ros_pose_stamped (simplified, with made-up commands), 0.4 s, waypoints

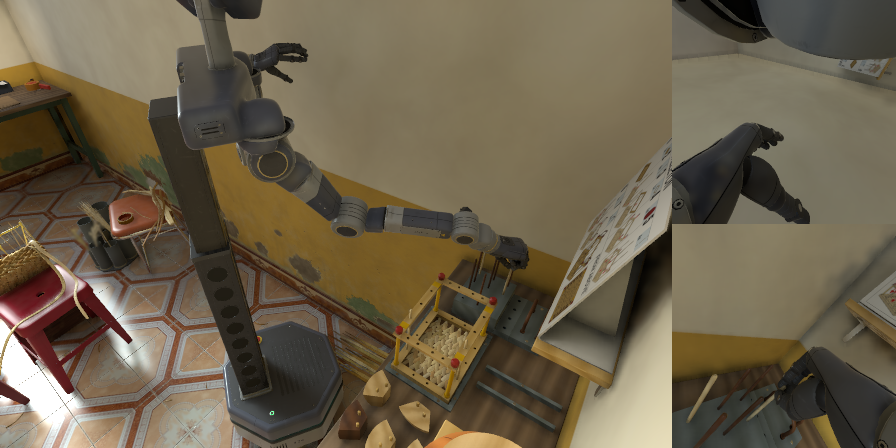R 688 -388 187, 27 -4 -96, 92 -27 27, 0, tips 16 42 122, 16 60 126, 5 51 122, -10 40 66, -21 39 60. L 280 317 601, 89 -2 -45, -35 58 -73, 96, tips 15 12 123, 21 -106 124, 4 -106 125, -13 -107 122, -28 -104 102. Base. Camera -6 -992 980, 23 76 -62, 95 -32 -5
right_pose: {position: {x: 0.6884, y: -0.3884, z: 0.1869}, orientation: {x: 0.792, y: 0.594, z: 0.100, w: 0.097}}
right_gripper: {position: 0.0000}
right_thumb: {thumb_x: 0.0161, thumb_y: 0.0425, thumb_z: 0.1224}
right_index: {index_x: 0.0160, index_y: 0.0605, index_z: 0.1265}
right_middle: {middle_x: 0.0046, middle_y: 0.0508, middle_z: 0.1221}
right_ring: {ring_x: -0.0097, ring_y: 0.0402, ring_z: 0.0662}
right_little: {little_x: -0.0213, little_y: 0.0391, little_z: 0.0597}
left_pose: {position: {x: 0.2797, y: 0.3174, z: 0.6006}, orientation: {x: -0.383, y: 0.760, z: -0.248, w: 0.464}}
left_gripper: {position: 0.0960}
left_thumb: {thumb_x: 0.0150, thumb_y: 0.0120, thumb_z: 0.1231}
left_index: {index_x: 0.0211, index_y: -0.1057, index_z: 0.1242}
left_middle: {middle_x: 0.0040, middle_y: -0.1062, middle_z: 0.1253}
left_ring: {ring_x: -0.0125, ring_y: -0.1069, ring_z: 0.1215}
left_little: {little_x: -0.0281, little_y: -0.1044, little_z: 0.1022}
base: {forward: 0.0000, left: 0.0000, turn_left: 0.000}

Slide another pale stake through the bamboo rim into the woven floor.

right_pose: {position: {x: 0.6880, y: -0.3897, z: 0.3265}, orientation: {x: 0.792, y: 0.594, z: 0.100, w: 0.097}}
right_thumb: {thumb_x: 0.0162, thumb_y: 0.0446, thumb_z: 0.1218}
right_index: {index_x: 0.0158, index_y: 0.0594, index_z: 0.1261}
right_middle: {middle_x: 0.0039, middle_y: 0.0494, middle_z: 0.1215}
right_ring: {ring_x: -0.0097, ring_y: 0.0401, ring_z: 0.0665}
right_little: {little_x: -0.0211, little_y: 0.0390, little_z: 0.0600}
base: {forward: 0.0000, left: -0.0001, turn_left: 0.000}
